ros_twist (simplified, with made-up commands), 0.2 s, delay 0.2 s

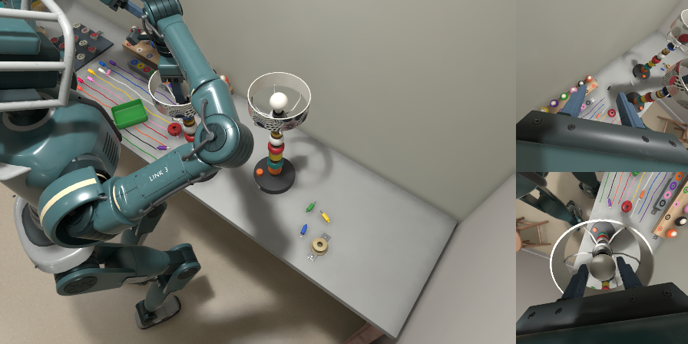R 341 -16 342, 0 -1 -100, 53 85 -1, 52. L 380 253 378, 61 -35 -71, -50 -87 0, 55. Base. Camera 159 -678 1026, 27 45 -85, 85 -52 -1

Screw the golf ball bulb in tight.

right_twist: {linear: {x: 0.000, y: 0.003, z: 0.000}, angular: {x: -0.01, y: 0.05, z: 2.08}}
right_gripper: {position: 0.052}
left_twist: {linear: {x: 0.000, y: 0.000, z: 0.000}, angular: {x: 0.00, y: 0.00, z: 0.00}}
left_gripper: {position: 0.055}
cmd_vel: {linear: {x: 0.000, y: 0.000}, angular: {z: 0.00}}
